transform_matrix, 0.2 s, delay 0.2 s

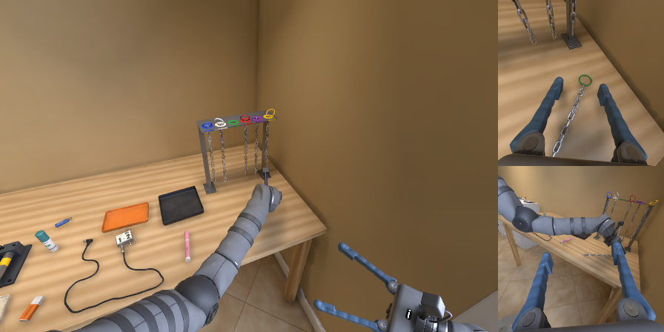R 381 -121 219, 45 88 -12, 86 -39 33, 124. L 781 63 64, 76 0 -64, 0 -100 0, 74. Camera 106 17 702, 79 16 -59, 20 -98 0
right matrix: -0.239 0.860 0.451 0.381 0.254 -0.393 0.884 -0.121 0.937 0.326 -0.125 0.219; gripper: 0.124
left matrix: 0.644 -0.004 0.765 0.781 -0.004 -1.000 -0.001 0.063 0.765 -0.002 -0.644 0.064; gripper: 0.074

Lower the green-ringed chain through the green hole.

left matrix: 0.644 -0.013 0.765 0.792 -0.010 -1.000 -0.008 0.060 0.765 -0.003 -0.644 0.044; gripper: 0.040
